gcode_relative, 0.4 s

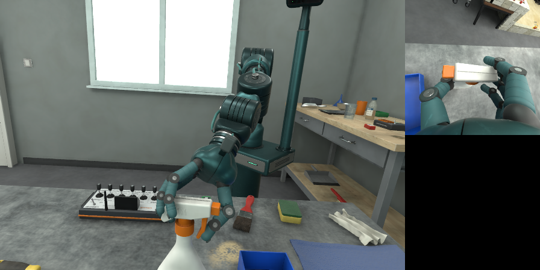R 836 418 228, 74 17 -65, 52 -76 39, 70, tips 0 -40 144, 35 28 146, 12 48 147, -12 46 147, -35 26 145. Camera 1079 674 477, -70 -67 -26, -70 71 6

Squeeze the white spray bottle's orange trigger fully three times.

G91 G1 X-1.8 Y2.5 Z2.4 A2.5 B1.6 C-0.1 S64.6
M100 (thumb) 0.0 -22.0 4.5
M100 (index) 0.0 2.5 -0.1
M100 (middle) 0.0 17.6 1.5
M100 (ring) 0.0 17.6 0.8
M100 (little) 0.0 1.0 -0.4
